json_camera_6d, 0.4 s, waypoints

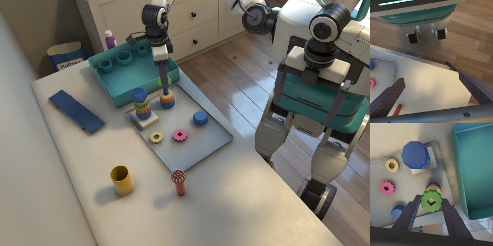R -76 -159 1172, 7 64 77, -18 -75 64, 51. L 308 -37 845, 7 63 77, 82 41 -41, 128. Base. Camera 946, -7 -63 -77
{"right": {"position": [-0.076, -0.159, 1.172], "rotation": [-0.981, 0.183, -0.060, -0.179, -0.749, 0.637], "gripper": 0.051}, "left": {"position": [0.308, -0.037, 0.845], "rotation": [0.571, -0.662, 0.485, 0.817, 0.407, -0.408], "gripper": 0.128}, "base": [0.000, 0.000, 0.000]}

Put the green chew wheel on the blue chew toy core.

{"right": {"position": [-0.076, -0.162, 1.177], "rotation": [-0.982, 0.180, -0.059, -0.176, -0.754, 0.633], "gripper": 0.040}, "left": {"position": [0.308, -0.037, 0.845], "rotation": [0.571, -0.661, 0.486, 0.818, 0.407, -0.408], "gripper": 0.128}, "base": [0.000, 0.000, 0.000]}
